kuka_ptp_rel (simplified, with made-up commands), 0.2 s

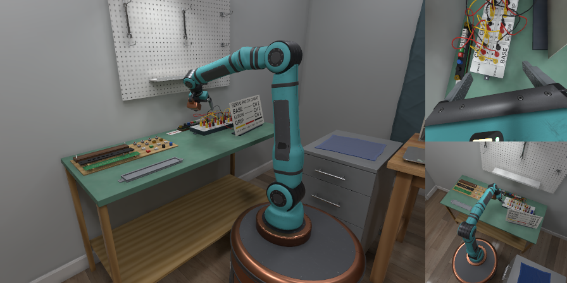R joints -3 2 105 -36 65 -95, 709 -80 932, 21 -52 -83, -93 -37 -1, 110. Base. Camera -425 917 1252, 68 -65 -34, -69 -72 -2

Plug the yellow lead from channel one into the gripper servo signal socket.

END
